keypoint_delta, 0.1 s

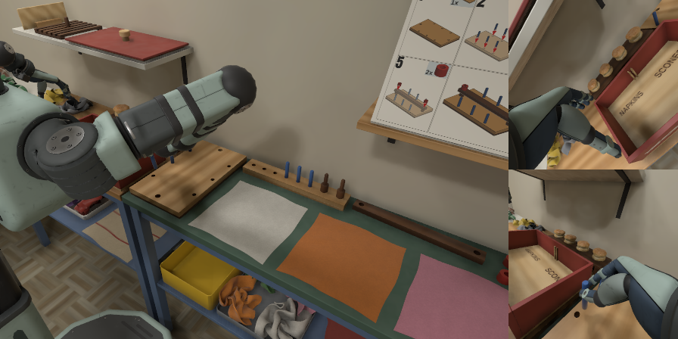R -304 574 892, -58 77 26, 26 -13 96, 2, tips 13 28 105, 13 48 106, 5 38 55, -8 35 49. L -649 485 1055, 0 100 0, -55 0 -84, 81, tips 13 10 103, 18 -89 104, 3 -89 105, -11 -90 102. Base. Camera 694, 1 58 81, 100 -2 0

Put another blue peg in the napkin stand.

R500509497492489512491491503t500507498i501492498m500500500r500500500 L500500500
